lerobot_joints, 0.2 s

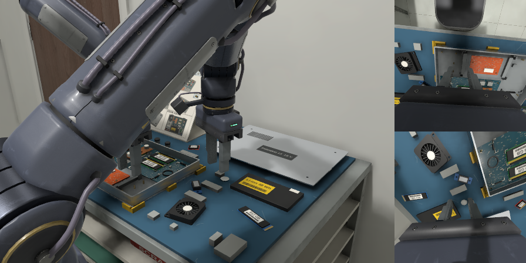R joints 2 47 23 89 -42 60 -120, 518 -116 66, 0 0 -100, 35 94 0, 36. L joints -8 43 28 110 -47 53 -114, 388 27 62, 0 0 -100, 1 100 0, 36. Torso joints 530. Base. Camera -43 -531 431, 71 59 -39, 64 -77 -2
{"right_j1.pos": 2.3, "right_j2.pos": 46.8, "right_j3.pos": 22.5, "right_j4.pos": 88.6, "right_j5.pos": -42.3, "right_j6.pos": 60.1, "right_j7.pos": -119.5, "right_grip.pos": 33, "left_j1.pos": -7.5, "left_j2.pos": 42.9, "left_j3.pos": 28.1, "left_j4.pos": 110.1, "left_j5.pos": -47.1, "left_j6.pos": 53.2, "left_j7.pos": -113.7, "left_grip.pos": 32, "t1.pos": 529.8, "forward.pos": 0.0, "left.pos": 0.0, "turn_left.pos": 0.0}

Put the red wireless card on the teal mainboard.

{"right_j1.pos": 2.2, "right_j2.pos": 46.8, "right_j3.pos": 22.5, "right_j4.pos": 88.6, "right_j5.pos": -42.4, "right_j6.pos": 60.1, "right_j7.pos": -119.4, "right_grip.pos": 33, "left_j1.pos": -7.5, "left_j2.pos": 42.8, "left_j3.pos": 28.1, "left_j4.pos": 110.2, "left_j5.pos": -47.2, "left_j6.pos": 53.1, "left_j7.pos": -113.6, "left_grip.pos": 32, "t1.pos": 529.8, "forward.pos": 0.7, "left.pos": -0.1, "turn_left.pos": -1.5}
